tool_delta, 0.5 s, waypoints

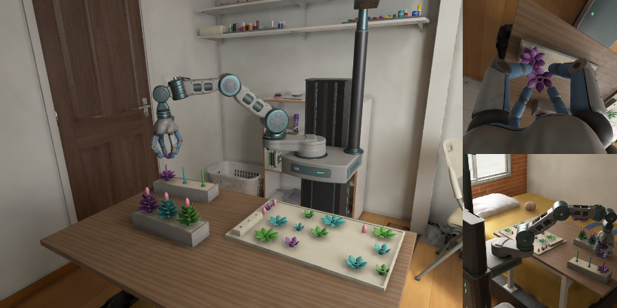R -298 417 1389, 1 100 0, 59 -1 -81, 51, tips 0 -35 158, 35 0 157, 0 36 157, -37 0 157. Base. Camera 601, -1 30 95, 100 4 0

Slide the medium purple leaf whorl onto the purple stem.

R490481522501499498497t500501500i499500500m501498500r501500500 B500500500
